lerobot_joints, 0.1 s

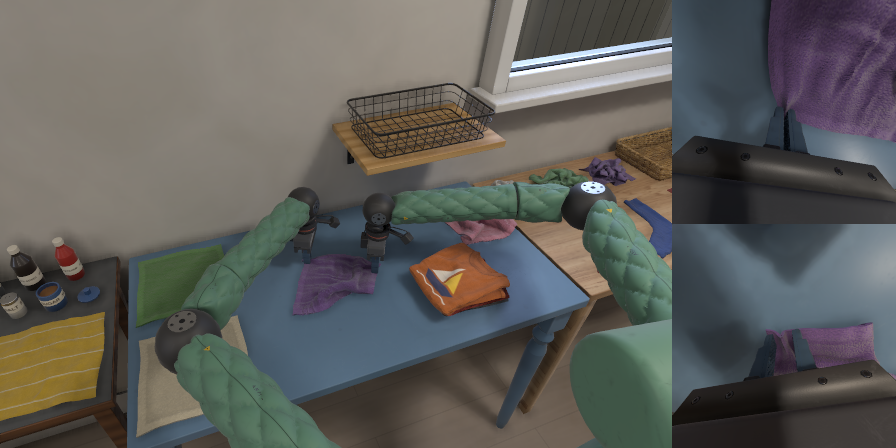R joints 90 30 -98 92 -90 82 2, 834 -59 795, 0 0 -100, -86 50 0, 24. L joints 86 28 -90 75 87 -86 -72, 939 116 796, 0 0 -100, -87 50 0, 4. Torso joints 531. Base. Camera 24 387 1714, 72 -29 -64, -38 -93 -1
{"right_j1.pos": 90.4, "right_j2.pos": 29.8, "right_j3.pos": -97.9, "right_j4.pos": 91.8, "right_j5.pos": -90.5, "right_j6.pos": 81.9, "right_j7.pos": 2.4, "right_grip.pos": 22, "left_j1.pos": 85.7, "left_j2.pos": 27.6, "left_j3.pos": -90.3, "left_j4.pos": 75.2, "left_j5.pos": 86.5, "left_j6.pos": -86.2, "left_j7.pos": -72.0, "left_grip.pos": 3, "t1.pos": 531.2, "forward.pos": 0.0, "left.pos": 0.0, "turn_left.pos": 0.0}

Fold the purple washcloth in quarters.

{"right_j1.pos": 90.3, "right_j2.pos": 29.7, "right_j3.pos": -98.1, "right_j4.pos": 92.1, "right_j5.pos": -90.6, "right_j6.pos": 81.9, "right_j7.pos": 2.3, "right_grip.pos": 13, "left_j1.pos": 85.6, "left_j2.pos": 27.6, "left_j3.pos": -90.3, "left_j4.pos": 75.1, "left_j5.pos": 86.5, "left_j6.pos": -86.1, "left_j7.pos": -72.0, "left_grip.pos": 2, "t1.pos": 530.8, "forward.pos": 0.0, "left.pos": 0.0, "turn_left.pos": 0.0}
